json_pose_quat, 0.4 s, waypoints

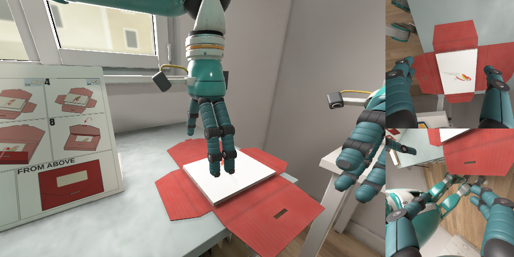R 341 -210 850, -30 62 -73, 31 -66 -68, 80, tips 0 -49 146, 12 48 147, -12 48 147. L 435 -18 848, 1 0 -100, 95 32 1, 126, tips 0 77 144, 12 -75 145, -12 -77 145. Base. Head 0 20. Camera 191 0 968, 94 0 -34, 0 -100 0
{"right": {"position": [0.341, -0.210, 0.850], "rotation": [0.358, -0.908, -0.202, 0.084], "gripper": 0.080, "thumb": [0.000, -0.049, 0.146], "index": [0.012, 0.048, 0.147], "middle": [-0.012, 0.048, 0.147]}, "left": {"position": [0.435, -0.018, 0.848], "rotation": [0.003, 0.581, 0.814, 0.002], "gripper": 0.126, "thumb": [0.000, 0.077, 0.144], "index": [0.012, -0.075, 0.145], "middle": [-0.012, -0.077, 0.145]}, "base": [0.000, 0.000, 0.000], "head": [0.002, 0.348]}

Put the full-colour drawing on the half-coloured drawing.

{"right": {"rotation": [0.357, -0.908, -0.202, 0.084], "gripper": 0.081, "middle": [-0.012, 0.049, 0.147]}, "left": {"position": [0.388, 0.036, 0.893], "rotation": [-0.005, 0.629, 0.778, 0.000], "thumb": [0.000, 0.078, 0.144], "index": [0.012, -0.077, 0.145]}}
